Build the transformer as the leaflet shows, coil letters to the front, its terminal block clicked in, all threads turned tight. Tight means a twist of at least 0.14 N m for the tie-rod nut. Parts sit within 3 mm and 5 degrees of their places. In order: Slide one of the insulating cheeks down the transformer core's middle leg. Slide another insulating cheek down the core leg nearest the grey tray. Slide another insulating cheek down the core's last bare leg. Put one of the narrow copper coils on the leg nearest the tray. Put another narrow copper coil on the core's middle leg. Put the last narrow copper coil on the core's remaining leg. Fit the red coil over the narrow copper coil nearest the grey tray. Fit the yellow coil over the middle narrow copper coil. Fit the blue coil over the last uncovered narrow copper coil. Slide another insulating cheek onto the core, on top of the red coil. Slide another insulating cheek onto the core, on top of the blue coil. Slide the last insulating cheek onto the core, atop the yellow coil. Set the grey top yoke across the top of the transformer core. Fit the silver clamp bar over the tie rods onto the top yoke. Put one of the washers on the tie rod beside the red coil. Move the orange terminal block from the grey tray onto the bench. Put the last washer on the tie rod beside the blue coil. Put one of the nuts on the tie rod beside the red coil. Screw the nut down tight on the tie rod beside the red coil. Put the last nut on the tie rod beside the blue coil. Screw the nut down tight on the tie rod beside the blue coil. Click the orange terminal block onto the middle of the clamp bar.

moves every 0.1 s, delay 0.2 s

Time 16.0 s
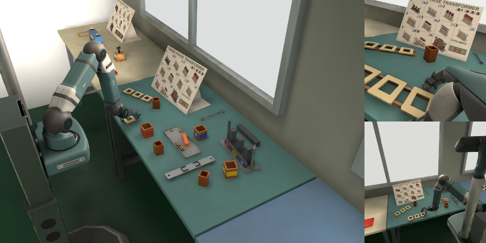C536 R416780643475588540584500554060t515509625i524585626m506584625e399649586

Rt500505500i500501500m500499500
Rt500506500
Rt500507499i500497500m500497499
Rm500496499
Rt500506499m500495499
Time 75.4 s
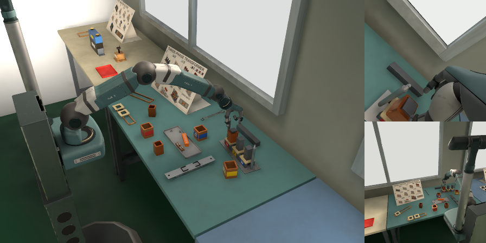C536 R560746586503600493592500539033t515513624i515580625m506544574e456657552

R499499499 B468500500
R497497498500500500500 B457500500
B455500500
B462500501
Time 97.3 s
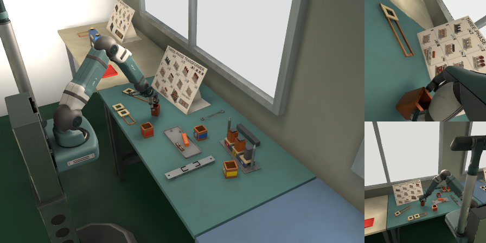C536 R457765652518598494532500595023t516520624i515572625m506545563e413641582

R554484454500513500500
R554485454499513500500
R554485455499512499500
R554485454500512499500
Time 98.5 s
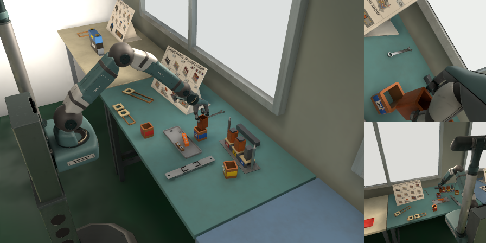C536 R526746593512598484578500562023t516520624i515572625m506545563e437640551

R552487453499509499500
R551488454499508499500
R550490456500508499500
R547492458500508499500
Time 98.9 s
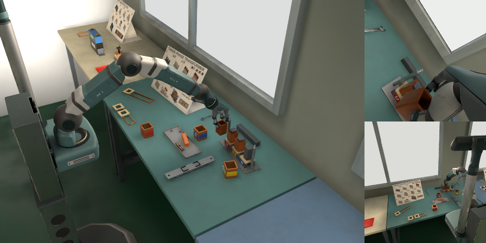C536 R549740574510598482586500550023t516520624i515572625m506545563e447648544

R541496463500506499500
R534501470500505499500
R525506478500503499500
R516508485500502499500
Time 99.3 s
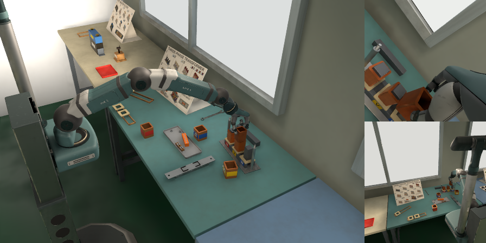C536 R566738559508598481591501542023t516520624i515572625m506545563e454660539

R508505493
R503501498
hold
hold
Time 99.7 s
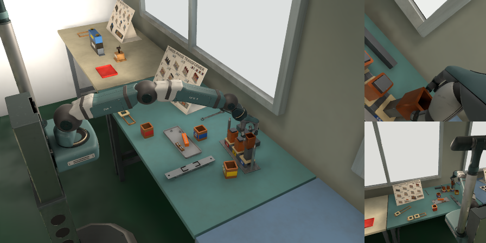C536 R574741552508598481592500538023t516520624i515572625m506545563e459672537

R499499499500500500500
R499501500
R500502500
R501503500499499500500
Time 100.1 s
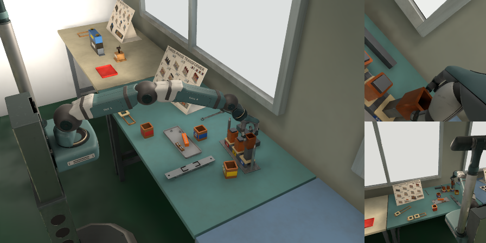C536 R574742552508598481592500538023t516520624i515572625m506545563e459671536

R501504500
R500504500
R499504500
R499504500
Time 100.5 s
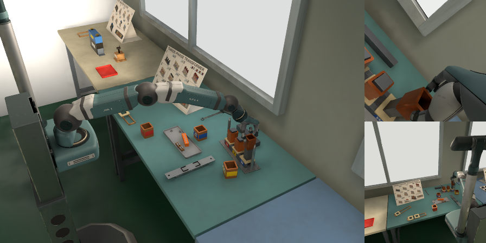C536 R574743552508598480592500539023t516520624i515572625m506545563e459673537

R500504500
R500504500
R499503500
R499501500
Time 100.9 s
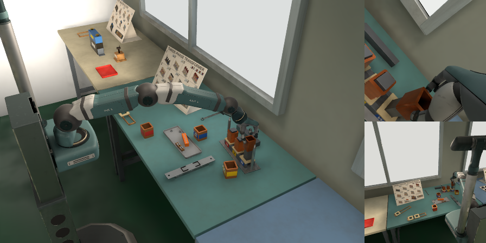C536 R574745552508598480592500539023t516520624i515572625m506545563e459674537

hold
R500499500
hold
R500500500
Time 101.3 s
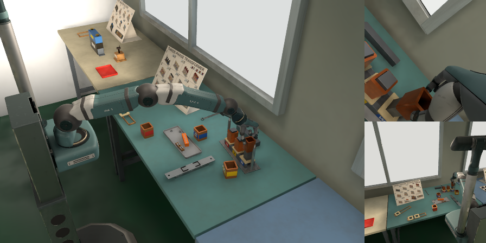C536 R574747552508598480592500539023t516520624i515572625m506545563e459674537

R500508500
R500518500
R500524500
R500524500
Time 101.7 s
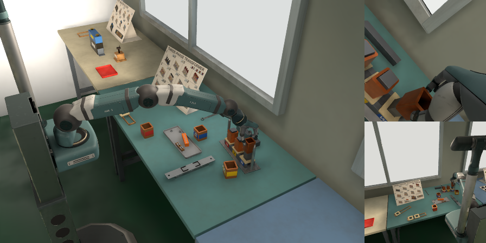C536 R574749552508598480592500539023t516520624i515572625m506545563e460675537

R499520500
R499516500
R500509500
hold
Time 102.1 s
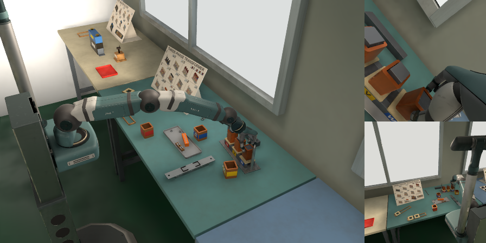C536 R574759552508598480592500539023t516520624i515572625m506545563e461681537

hold
R499500500t500515497i502485497
Rt500505499i501495499
Rt500499500i500501500
R500500500t500497500i500503500
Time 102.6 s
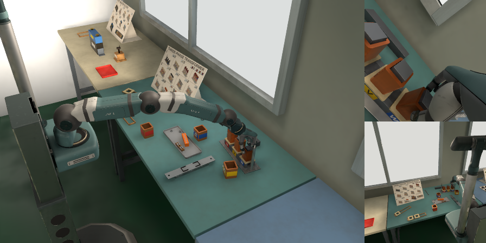C536 R574761552508598480592500539023t515520624i515572625m506545563e461683537

Rt500495500i500504500
Rt500493500i500506500m500499505
Rt500495500m500498507
Rt500498500m500498508
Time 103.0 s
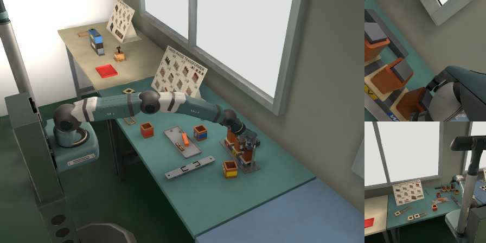C536 R574761552508598480592500539031t515515624i515578625m506544564e461683537

Rm500500506
Rm500501504
hold
hold
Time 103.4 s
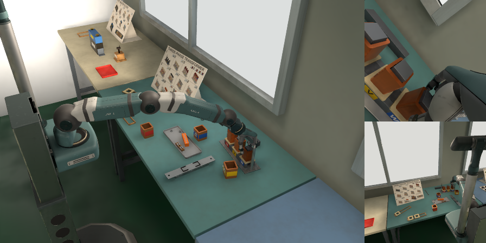C536 R574761552508598480592500539034t515513624i515580625m506543572e461683537

R500498500m500500501
R500491500e500492500
R500482500e500483500
R500476500e500478500
R500476500e500478500
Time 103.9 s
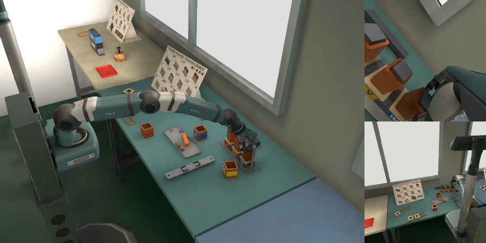C536 R574760552508598480592500539034t515513624i515580625m506543574e461682537

R500480500e500480500
R500486500e501484500
hold
hold
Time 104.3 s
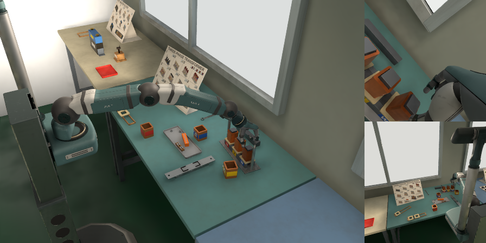C536 R575750552508598480592500539034t515513624i515580625m506543574e461672537

hold
hold
hold
R485495507501500500500
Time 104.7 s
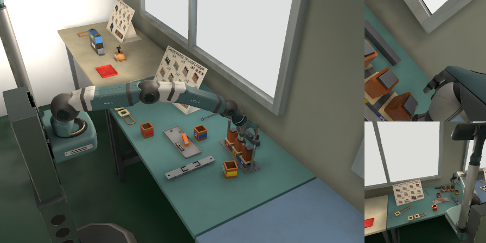C536 R575748552508598480592500539034t515513624i515580625m506543574e461671537

R468491515502500500500
R451492522504501501500
R442500525506503502500
R439506527507504502500
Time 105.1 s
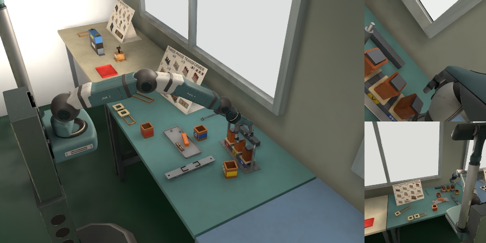C536 R565746556508598482592499539034t515513624i515581625m506543574e458658538

R438507528508504502500
R437507529507503502500
R437507530507502503500
R438507530507502503500
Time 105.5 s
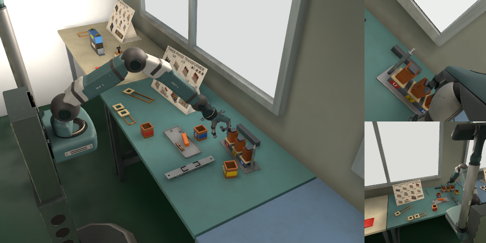C536 R539748568506600493594496534034t515513624i515581625m506543574e448638542

R438507529508502503500
R438507530508501504500
R438507530507500504500
R438508530507499504500
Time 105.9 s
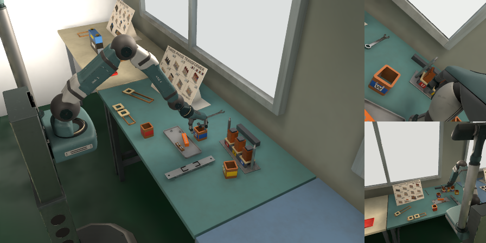C536 R512751580503600504595496531034t515513624i515581625m506543574e439627548

R438508531507499504500
R437507531507498504500
R438506531507497504500
R438507531506496505500
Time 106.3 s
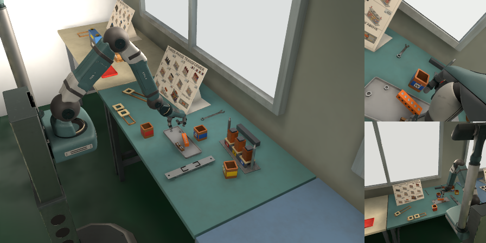C536 R485754592498599514595497532034t515513624i515581625m506543574e431622555

R441508530506495505500
R448508527504493503500
R454508524502491502500t500494500i500506500
R465510519501492501500t500490500i500510500
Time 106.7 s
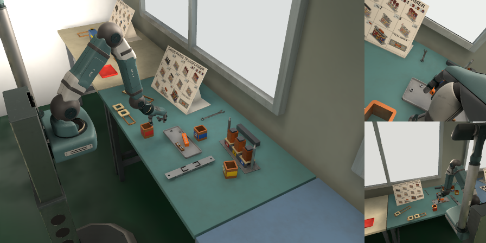C536 R460757604491597523593499538034t515513624i515581625m506543574e424621563

R474511514501494501500
R486507508t500495500
R495503503
R498501501500499500500
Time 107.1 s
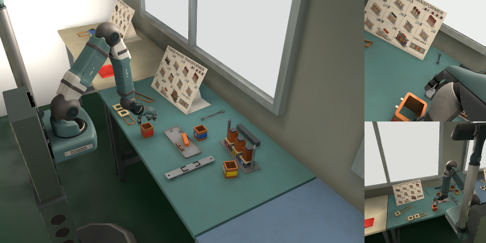C536 R446760610488597523588500547047t515504624i515590625m506543574e420623571

R499500501
hold
hold
hold
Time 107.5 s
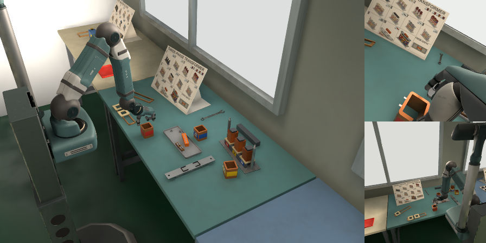C536 R446761611488597522588500548048t515503624i515590625m506543574e420624572

R500510501
R500520501
R501522501
R501517500
R500509499
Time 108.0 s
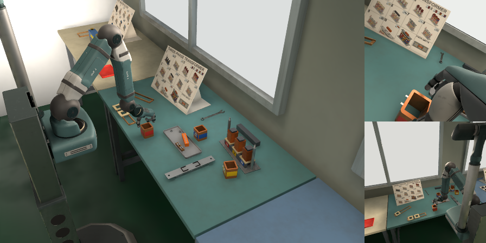C536 R445765611488597523588500548048t515503624i515590625m506543574e422628575

R500503499
hold
R500500500t500506500i500494500
Rt500513500i500488500
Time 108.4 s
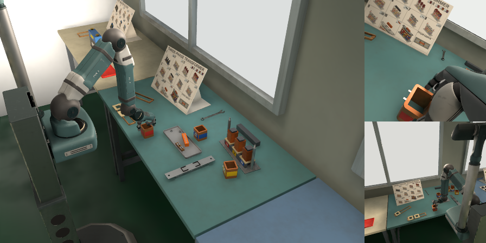C536 R446770611488597523588500548048t515503624i515590625m506543574e424632577

Ri500488500
Rt500503500i501497500
Rt500505500i501495500m500500497
Rt500507500i501492500
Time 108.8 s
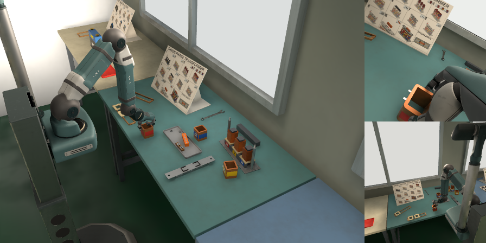C536 R446770611488597523588500548036t515512624i515582625m506543574e424632577

Rm500500497
Rt500509499i500490499m500500497
Rt501510499m500500497
Rm500500497
Rm500500497
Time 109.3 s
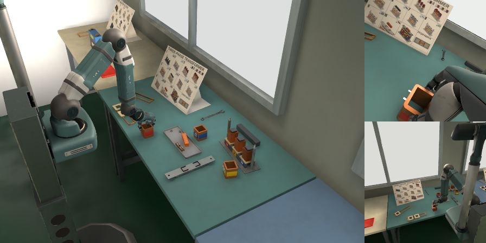C536 R446770611488597523588500548034t515513625i515581626m506544570e424632577

R500500500498498499500
R500500501494491496500m500500497
R499499502489483493500
R498499503487479491500t499509499m500500497
R498499503488478490500
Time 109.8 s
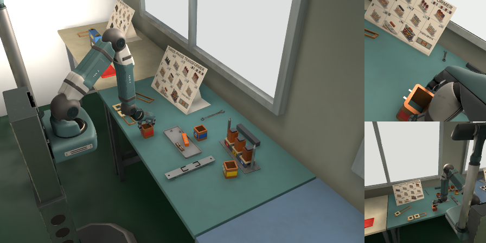C536 R446770611490598515583500556034t517513625i514581625m506544566e423631577

R498500503489477488500
R497500502491477487500t498509499m500501499
R496500502492478487500
R496500501492478486500
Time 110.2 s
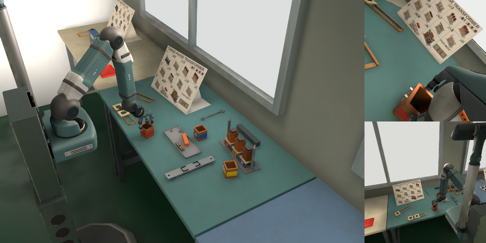C536 R446770612505600497559500581034t517513624i514581625m506544563e421630578

R496501501493478485500
R496501500494478484500
R496501500496479483500
R496501499497480482500
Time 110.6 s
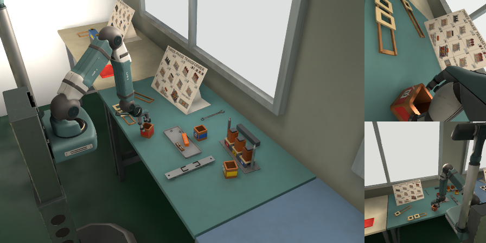C536 R445770612525597492533500594035t516513624i514581625m506545563e420631580

R496502499498482481500
R497502499499485483500
R498501499500491489500
hold
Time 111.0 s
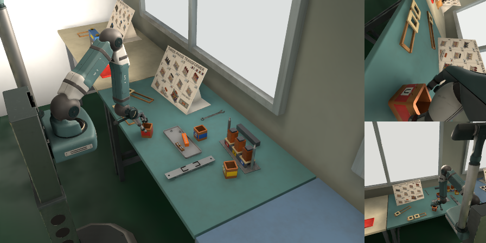C536 R445770612551586498504500600035t516513624i514581625m506545563e420635583

hold
hold
Rt499505500i501495500
Rt501500500i500500501
Rt500498500i500502500
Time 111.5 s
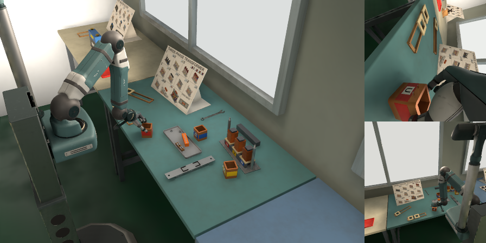C536 R444770611559580502496500600036t516512624i514582626m506545563e420637585

Rt500496500i500504500
Rt500491500i500509499m500499503
Rm500499506
Rt500495500i501505500m500500507
Ri501501500m500500506
R500493500500501501500m500500506
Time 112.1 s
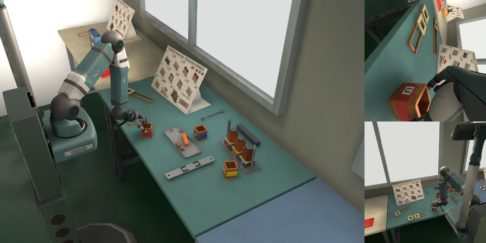C536 R444770612559580502496500600049t516503625i515591625m506544568e420637585

R501482500500502503500
R503479500500508510500
R504487500501518519500
R505494501504526526500
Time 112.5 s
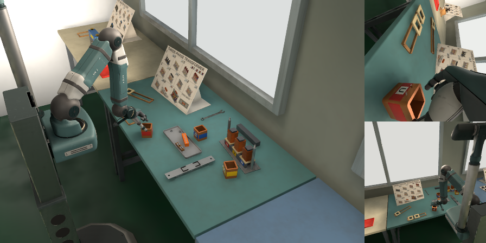C536 R445765612556583501499500600049t515503625i515590625m506544574e419633583

R506497501507532528500
R506498500510535526500
R505499499513536523500
R504500498515537521500
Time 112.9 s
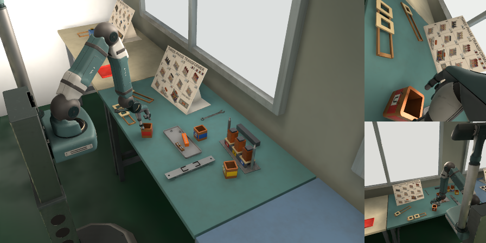C536 R445763612520598492540499592049t515503625i515590625m506544574e417625576

R504500496518537519500
R502501495522536516500
R501502494525535514500
R501504494525530511500
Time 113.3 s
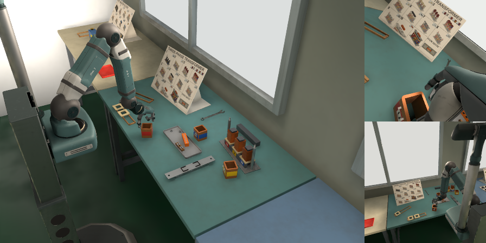C536 R446763612490598515582499557049t515503625i515591625m506544574e419625574

R500507495523524507500
R500512496517515504500
R500518498508507502500
R501516499t500511500i500487500
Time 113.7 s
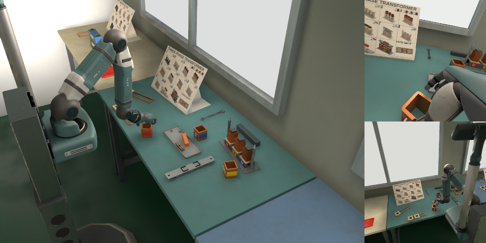C536 R446765611490585552598500519049t515503625i515591625m506544574e425632577

R501508499
R500502499t500511500i500489500
Rt500498500i500499500
Rt499502500i500495500m500500499
